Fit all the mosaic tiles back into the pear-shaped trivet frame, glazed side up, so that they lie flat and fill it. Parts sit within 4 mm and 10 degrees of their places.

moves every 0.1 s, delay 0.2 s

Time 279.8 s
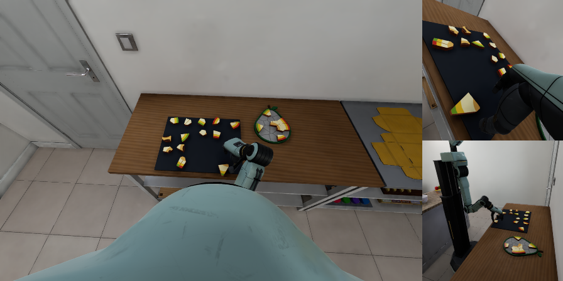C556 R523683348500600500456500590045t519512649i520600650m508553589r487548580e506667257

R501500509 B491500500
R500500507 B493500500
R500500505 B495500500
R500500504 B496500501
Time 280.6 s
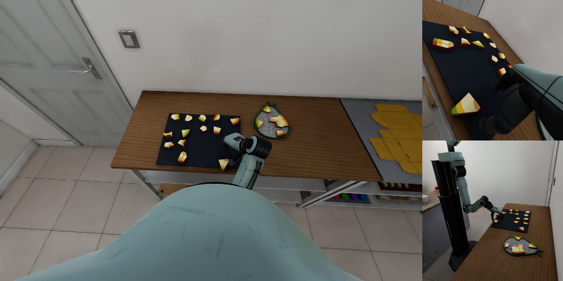C556 R524683354500600500456500590045t519512649i520600650m508553589r487548580e508667262

R494500492500509500500
R489500487500515500500
R485501483500520500500
R485503482500521500500
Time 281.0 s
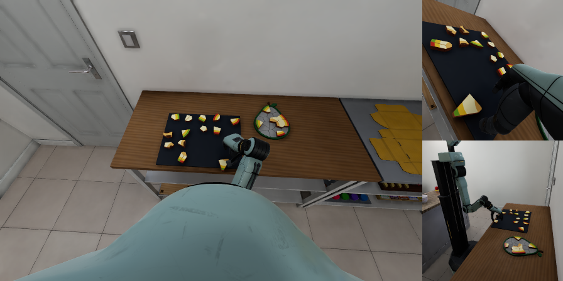C556 R522683351500600500465500594045t519512649i520600650m508553589r487548580e505667255

R487505484500520500500
R490506489500514500500
R494506493500508500500
R498505497500504500500
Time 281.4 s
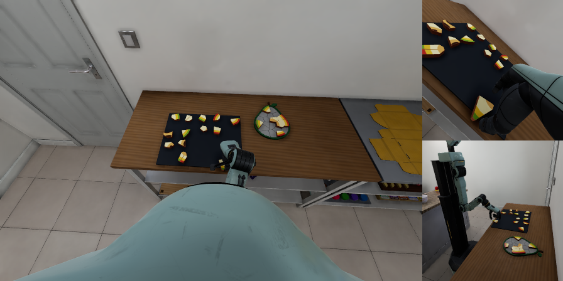C556 R516684344500600500496500600045t519512649i520600650m508553589r487548580e499667242

hold
hold
hold
R500504500
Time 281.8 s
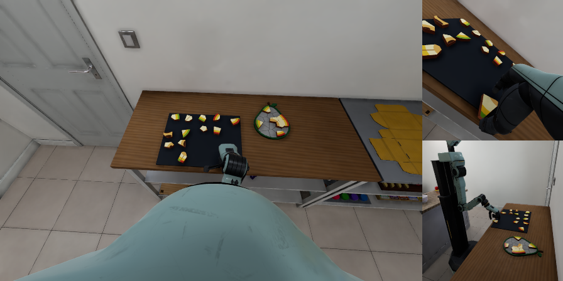C556 R515686343500600500500500600045t519512649i520600650m508553589r487548580e499667239

R500508500500499500500
R499510500
R500509500
R500507500
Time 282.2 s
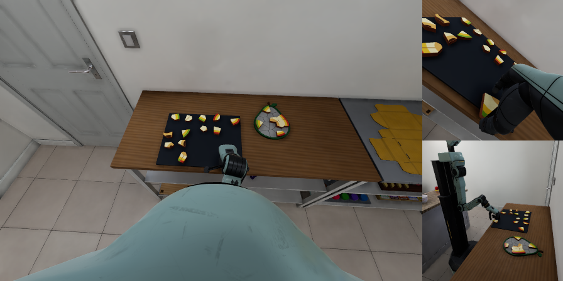C556 R515689343500600500499500600045t519512649i520600650m508553589r487548580e498667238

R500505500
R500503500
hold
hold
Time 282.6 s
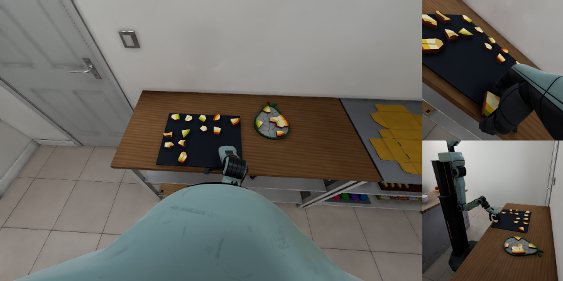C556 R515691343500600500499500600045t519512649i520600650m508553589r487548580e498667237

Rt500504500i500499500
Rt500507500i500496500
hold
Rt500505500i500495500
Rt500504500i500495500
Ri500495500
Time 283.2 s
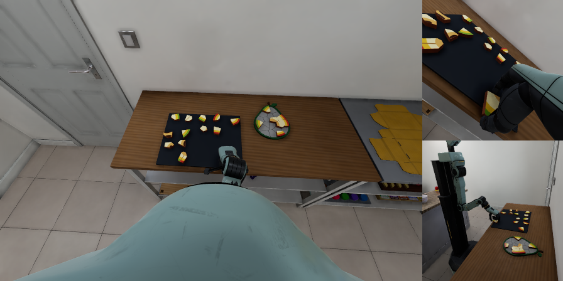C556 R515691343500600500499500600037t519519649i520596650m508553589r487548580e498667237

Rt500501500i500498500
Rt501506499i501493499m500500498r500500498
Rt501511499i501489499m500500496r500500496
Rt501512498i501488498
R500499500t501514498i501487498m500500496r500500496
R500497500m500500496r500500497
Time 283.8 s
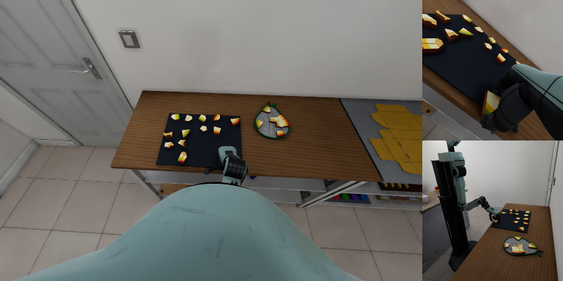C556 R515691343500600500499500600034t519520649i520593650m508553586r487548577e498667237

R500493501r500500497
R500489501m501500496r500501497
R500485502
R502484505m500500496r500501497
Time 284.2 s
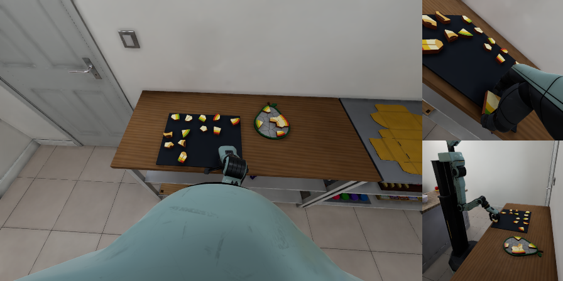C556 R515689343500600500499500600033t520520648i520593650m508553582r487548573e499667238

R503486507
R502492505m500501497r500501497
hold
hold
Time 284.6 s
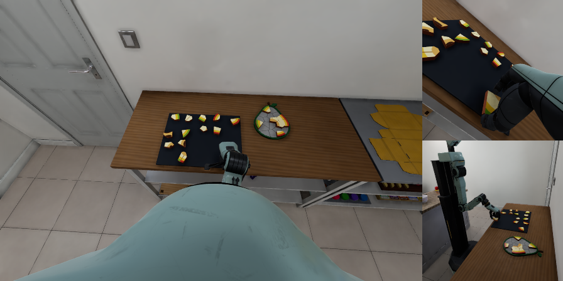C556 R516683345500600500499500600034t520520648i520593650m508553577r487550569e500667243

Rm500500499r500502499
B501500500
B508500500
B521500500
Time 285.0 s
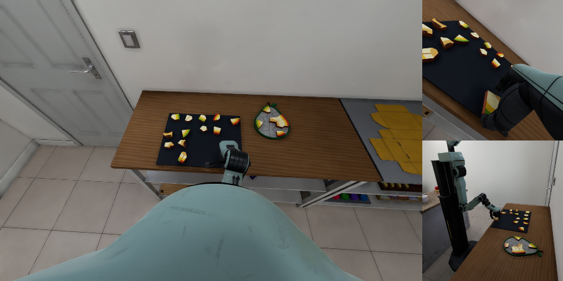C556 R516683346500600500499500600034t520520648i520593650m508554576r487552568e500667244

B535500500
B544500500
B547500500
R500500501 B542500500
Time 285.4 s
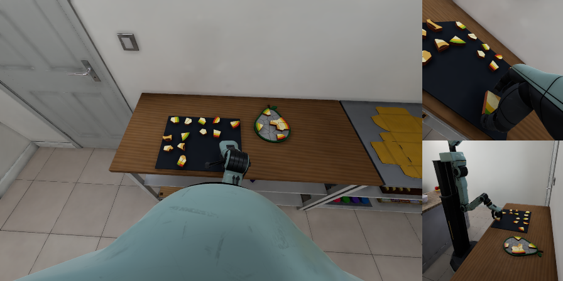C556 R516683346500600501499499600034t520520648i520593650m508554576r487552567e500667247

B532500500
B518500500
hold
hold
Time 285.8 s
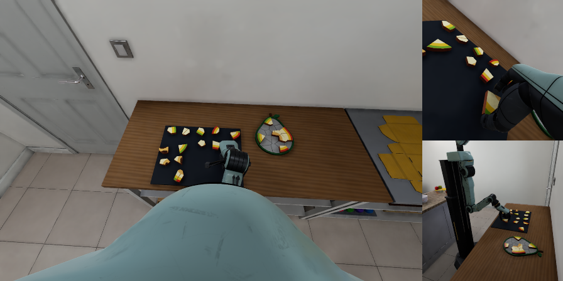C556 R516683345500600500499500600034t520520648i520593650m508554576r487552567e500667243

hold
hold
hold
hold
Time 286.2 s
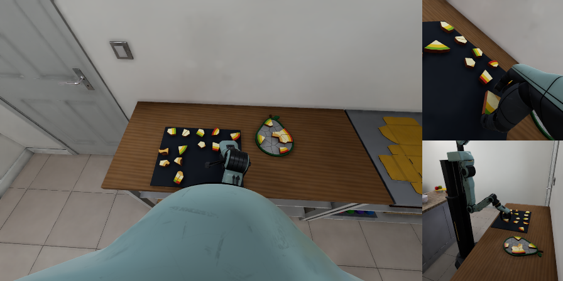C556 R516683346500600500499500600034t520520648i520593650m508554576r487552567e500667244

hold
hold
R507500503500503500500
R516500508500507500500
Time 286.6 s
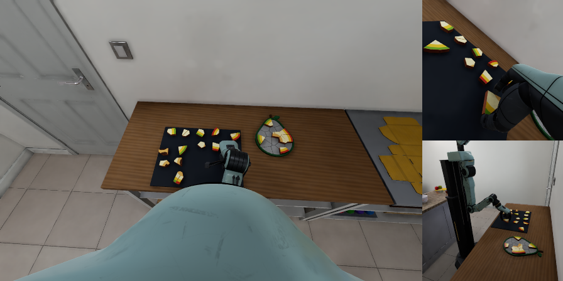C556 R516683346500600500499500600034t520520648i520593650m508554576r487552567e500667244

R527500514500512500500
R536499519500516500500
R546499523500520500500
R553500526500524499500
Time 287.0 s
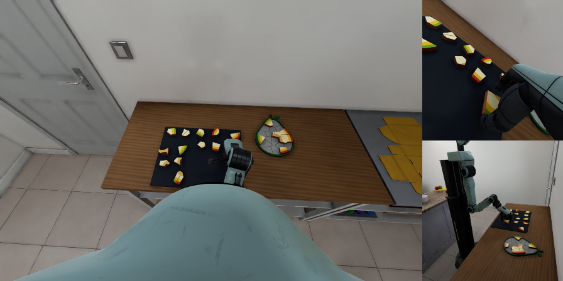C556 R524683350499600500512500599034t520520648i520593650m508554576r487552567e502668250

R556500528500525499500
R556500529500525499500t500513498
R556500529500525499500
R554501527500525498500
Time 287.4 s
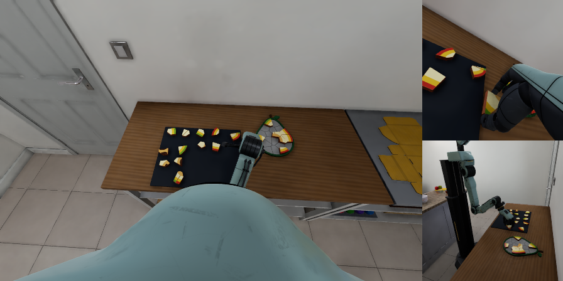C556 R547683362499600500545501589034t520520648i520593650m508554576r487552567e509666266

R547503523501521498500
R537505518501516499500
R524507512500511499500
R514507507500507499500
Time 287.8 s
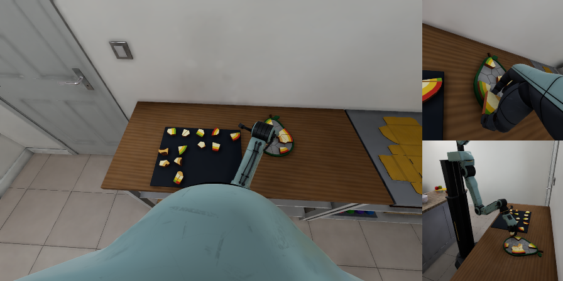C556 R569684373499600500572501569034t519521648i520593650m508554576r487552567e517662279

R506505504
R501502501501501499500
hold
R499500499500500499500
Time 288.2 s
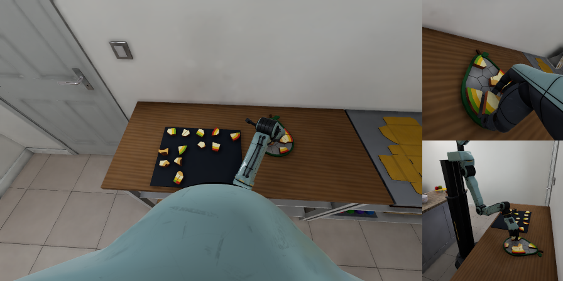C556 R575687376499600500578501562034t519521648i520593650m508554576r487552567e518661282

hold
hold
R500501500
R500503501
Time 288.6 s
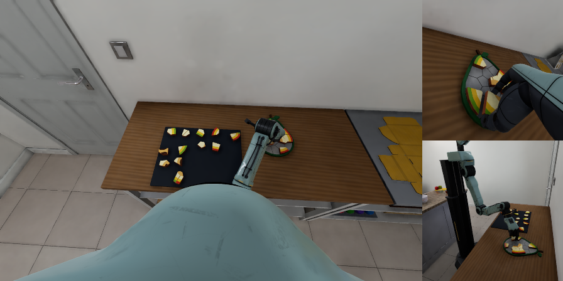C556 R575687376500600500578500562034t519521648i520593650m508554576r487552567e518661281

R499506502499499501500
R499507502499499502500
R500506502498499502500
R500505501498500503500
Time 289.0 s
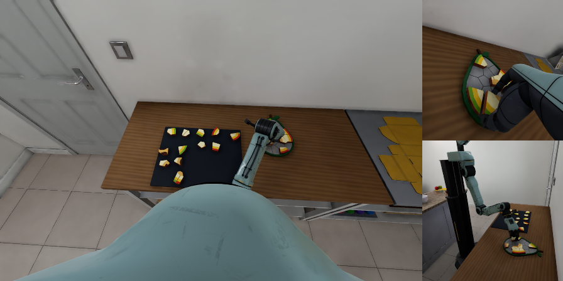C556 R574689376499600499578501563034t519521648i520593650m508554576r487552567e518661282

R499503500498500503500
R499500500
hold
hold
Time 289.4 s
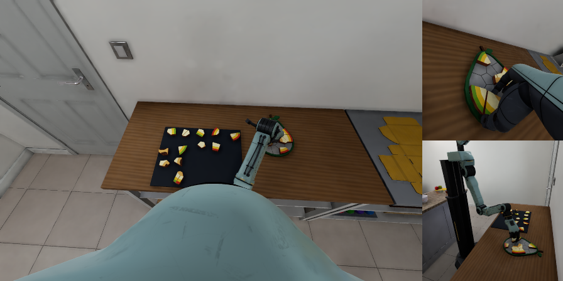C556 R574691376495600496577506563034t519521648i520593650m508554576r487552567e519660283

hold
R499500501t500507499i501493499
Rt500501500i500499500
Rt500499500i500501500
hold
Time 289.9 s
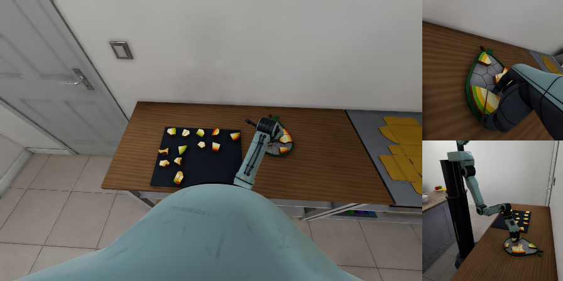C556 R574691377495600496577506563035t519520648i520594650m508554576r487552567e519660284

Rt500499500i500501500
R500499500t500499500i500501500
R500497500t500496500i500504500
R500493500t500495500i500503500m500499503r500499503
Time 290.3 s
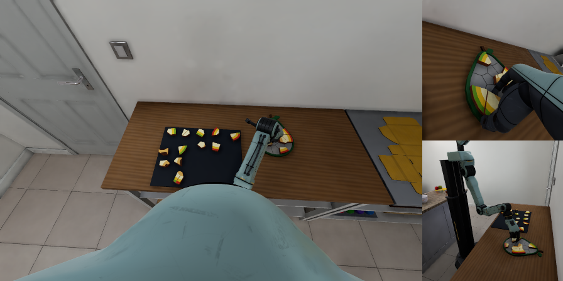C556 R574690377495600496577506563037t519518648i519596650m508554576r487552567e519660284

R499488500t500496500m500498508r500498506
R496485501500502500500m500499510r500499506
R488486503500507500500m500499508r500499506
R478489506500513499500m500501506r500499506
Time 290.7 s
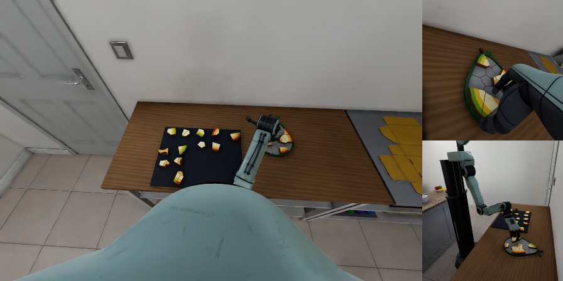C556 R573686377495600497578506562042t519514649i519598650m508552583r487550573e519659285

R466494511500520498500r500498505
R456498515499525498500
R450500517499529498500
R448501517500530498500
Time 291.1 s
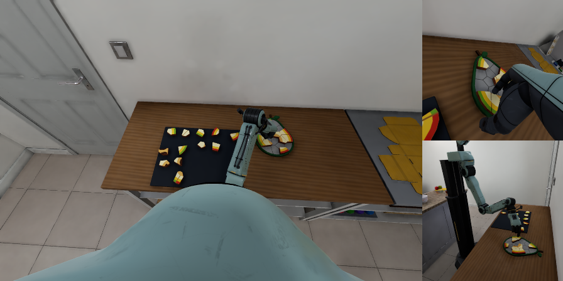C556 R556683382497600498594503533043t519514649i519598650m508553589r487548579e513658291

R452503515501528498500
R459504513500524498500m500500501
R471505509500517499500
R482506506500510500500
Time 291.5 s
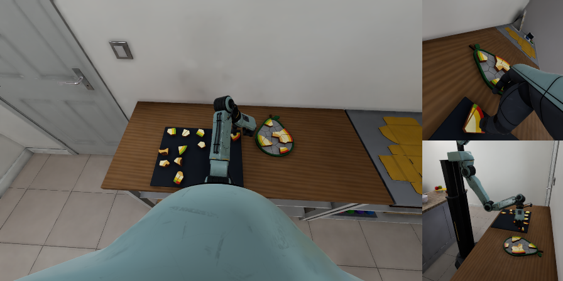C556 R539684388500600500600500497043t519514649i519598650m508553589r487548579e504652302

R491505503500505501500
R497502501500502501500
hold
hold
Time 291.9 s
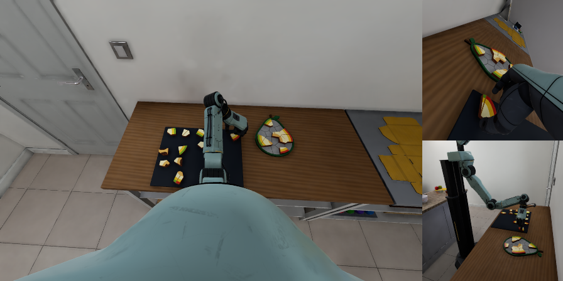C556 R534686389500600500599500486043t519514649i519598650m508553590r487548579e502650306

R500504500
R500508500
R500510500
R500509500
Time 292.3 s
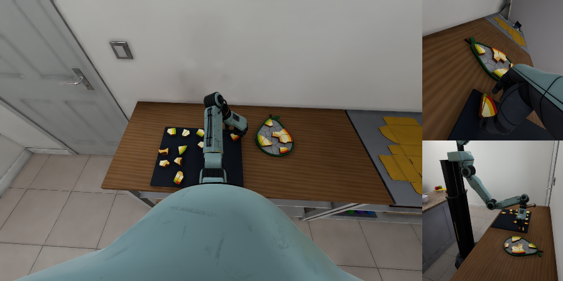C556 R533688389500600500599500486043t519514649i519598650m508553590r487548579e502650305

R500507500
R500505500
hold
hold
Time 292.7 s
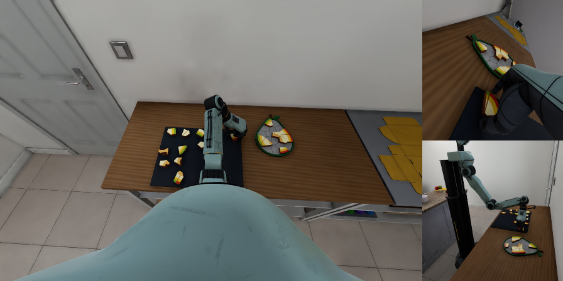C556 R533691389500600500599500487043t519514649i519598650m508553590r487548579e502651305

hold
R500500500t500504500i500496500
Rt500505500i500495500
Rt500505500i500495500
Rt500504500i500495500
Rt500504500i500495500
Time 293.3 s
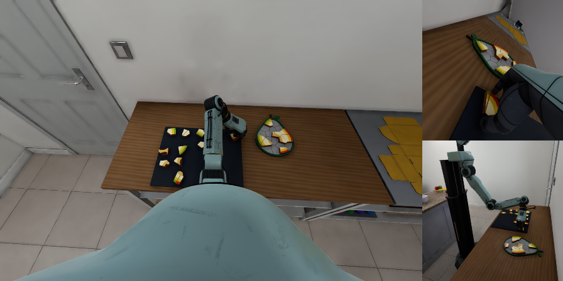C556 R533691389500600500599500487037t519517649i519594650m508553590r487548579e502651305

Rt500504500i500495500
Rt500502500i500498500
Rt501506499i501494499m500500497r500500498
Rt502511498i502489498m500499496r500500496
Rt501512498i501488498
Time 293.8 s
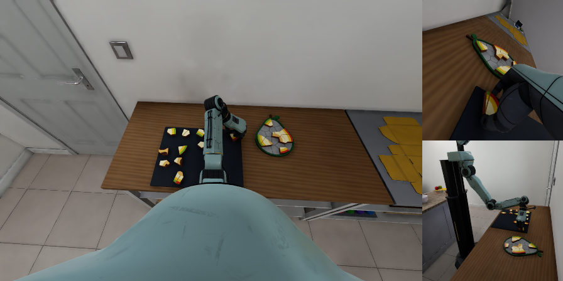C556 R533691389500600500599500487033t519520649i519591650m508553589r487548579e502651305

R500498500t501513498i501487498m500500496r500500496
R500496500m500500496r500500497
R501491500m500500496r500500497
R502486501500499500500m500500496r500501497
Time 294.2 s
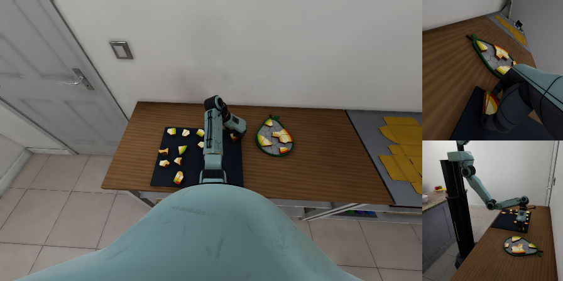C556 R533690389500600500599500487031t519521648i519589650m508552584r487548574e502651305

R507484503500495500500
R515486506500489500500m500500496r500501497
R526490510500482500500
R537495514500475500500m500501497r500501498
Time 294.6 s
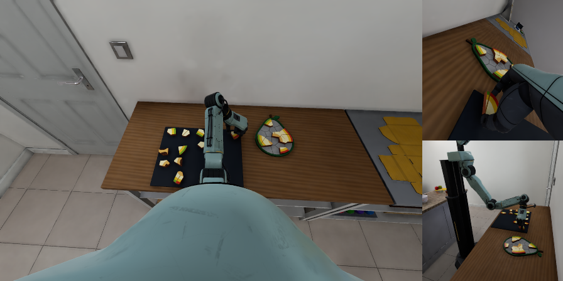C556 R536685390500600500600500492031t519521648i519589650m508552580r487549571e504650305

R545498516500470500500
R548499517501468500500r500502499
R548499518501467500500
R547500518501467500500
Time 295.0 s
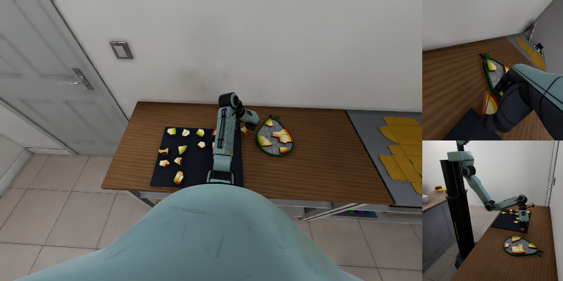C556 R552683397499600499595501531032t519521648i519590650m508553576r487551568e512651303

R546500518502469500500
R544500517502470500500
R542500516502471500500
R540501515502472500500
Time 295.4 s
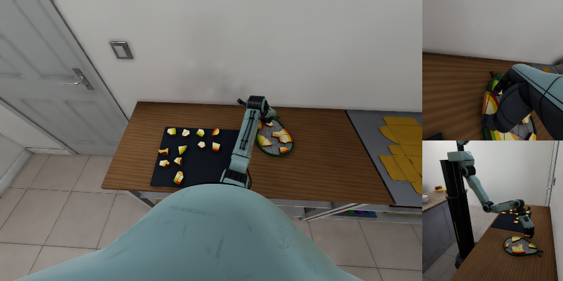C556 R575683406499600499565501576032t519521648i519590650m508553576r487552568e526648304

R537503514501475500500
R534504513501478500500
R526506510501483500500
R516507506502489500500
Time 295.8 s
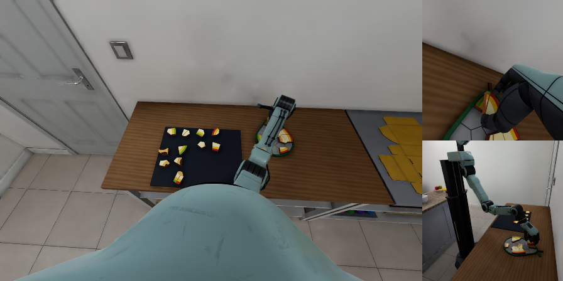C556 R591684412500600499532501595032t519521648i519590650m508553576r487552568e540637310

R507506502501494500500
R502502500
hold
hold
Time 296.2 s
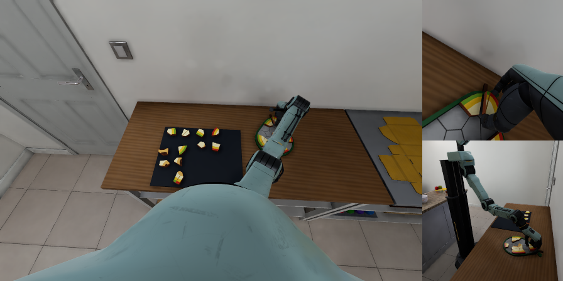C556 R595686414500600499521501598032t519521648i519590650m508553576r487552568e545632312

R500502500501501500500
R500503500501502500500
R498505499501502500500
R496507498502501499500
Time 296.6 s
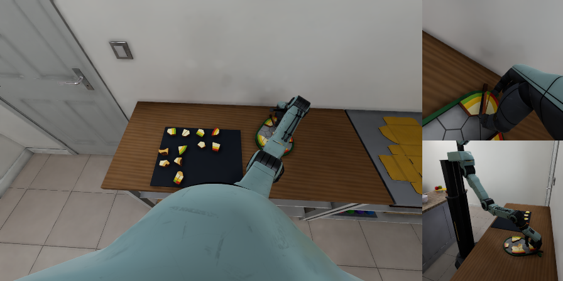C556 R596687414500600500522500597032t519521648i519590650m508553576r487552568e545633312

R497508498503500499500
R499505499504499499500t500513498m500501499r500500499
R500503500503498499500
R500501501502498500500
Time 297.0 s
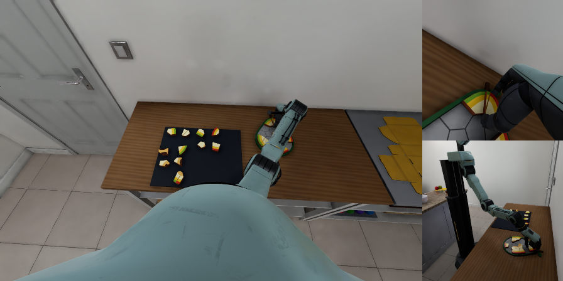C556 R595690413501600504523496597032t519521648i519590650m508553576r487552568e543636309

R499500501501499500500
hold
hold
hold
